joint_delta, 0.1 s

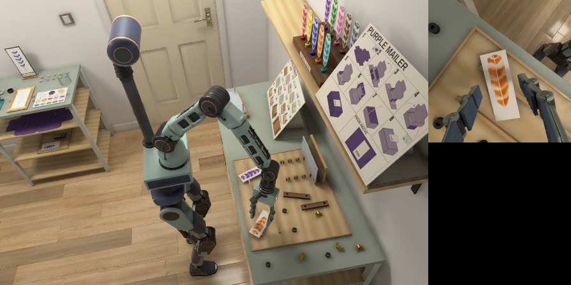R joints 27 40 -10 107 -12 39 -77, 370 -317 75, -19 -16 -97, -78 63 5, 64. Torso joints 426. Base. Camera 222 -1045 1399, 0 68 -73, 98 -14 -12

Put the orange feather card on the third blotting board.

R498501497500499495506500
